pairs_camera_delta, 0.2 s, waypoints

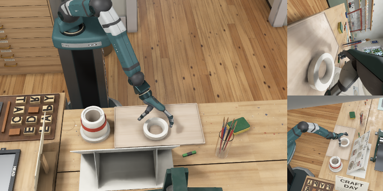R 54 132 1668, -12 95 30, 97 17 -14, 96, tips 15 -30 113, 21 123 113, 5 124 114. Camera 1409, 0 -66 -75

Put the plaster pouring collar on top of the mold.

position x=+0 y=+5 z=+6 rotation rx=-0.1 ry=+0.0 rz=+0.1 thumb thumb_x=+0 thumb_y=+0 thumb_z=+0 index index_x=+0 index_y=+1 index_z=+0 middle middle_x=+0 middle_y=+0 middle_z=+0
